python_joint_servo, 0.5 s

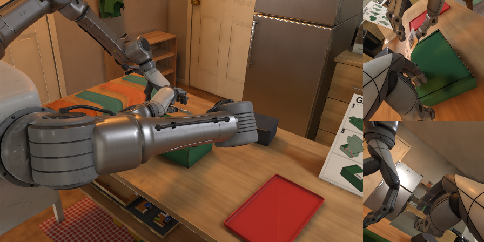R joints 76 31 -103 111 -17 -99 118, 659 21 182, 79 2 -62, 62 1 79, 18, tips 16 32 135, 25 66 135, 6 66 135, -11 67 131. L joints 107 45 -143 83 10 33 81, 681 141 118, -1 9 -100, -18 98 9, 56, tips 13 -15 134, 25 -87 136, 6 -87 135, -11 -87 131. Torso joints 738. Base. Camera -106 -634 700, 67 55 -50, 65 -76 3
right.servo_j([1.326, 0.536, -1.796, 1.939, -0.295, -1.729, 2.053])
right.gripper.move(0.018)
right.move_thumb(0.016, 0.032, 0.135)
right.move_index(0.025, 0.066, 0.135)
right.move_middle(0.006, 0.066, 0.135)
right.move_ring(-0.011, 0.067, 0.131)
left.servo_j([1.865, 0.777, -2.487, 1.446, 0.169, 0.573, 1.415])
left.gripper.move(0.056)
left.move_thumb(0.013, -0.015, 0.134)
left.move_index(0.025, -0.087, 0.136)
left.move_middle(0.006, -0.087, 0.135)
left.move_ring(-0.011, -0.087, 0.131)
torso.move(0.738)
base.move(0.000, 0.000, 0.000)

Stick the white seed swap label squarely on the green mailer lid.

right.servo_j([1.285, 0.485, -1.824, 1.922, -0.313, -1.802, 2.064])
right.move_thumb(0.016, 0.032, 0.134)
right.move_ring(-0.011, 0.066, 0.131)
left.servo_j([1.864, 0.777, -2.487, 1.446, 0.169, 0.572, 1.414])
left.move_thumb(0.013, -0.014, 0.134)
left.move_ring(-0.011, -0.087, 0.132)
